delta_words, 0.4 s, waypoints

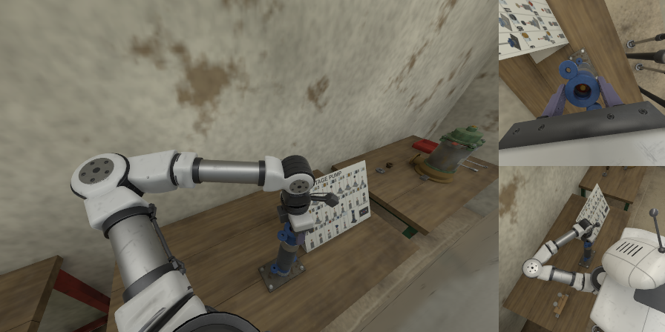R 135 449 271, 17 99 3, 17 0 -99, 57. Base. Camera 735, 0 61 79, 100 0 0

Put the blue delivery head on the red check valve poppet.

R down 1 tipaway 0 open 15 B500500500
